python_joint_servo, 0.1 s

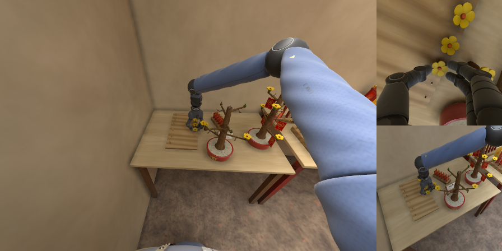R joints 104 10 -128 79 -58 19 -128, 876 -13 48, 0 -1 -100, 32 -95 1, 33, tips 0 -28 177, 15 27 178, -15 27 178. Torso joints 556. Base. Head 3 41. Camera 142 1 719, 75 4 -66, 5 -100 0
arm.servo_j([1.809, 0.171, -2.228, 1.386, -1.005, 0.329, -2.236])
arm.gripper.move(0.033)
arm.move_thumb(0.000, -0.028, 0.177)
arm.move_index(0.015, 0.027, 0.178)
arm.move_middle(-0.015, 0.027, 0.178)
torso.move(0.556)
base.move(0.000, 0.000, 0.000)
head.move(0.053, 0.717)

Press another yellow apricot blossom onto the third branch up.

arm.servo_j([1.791, 0.176, -2.212, 1.381, -1.016, 0.310, -2.245])
arm.gripper.move(0.027)
arm.move_thumb(0.000, -0.023, 0.176)
arm.move_index(0.015, 0.023, 0.177)
arm.move_middle(-0.015, 0.023, 0.177)
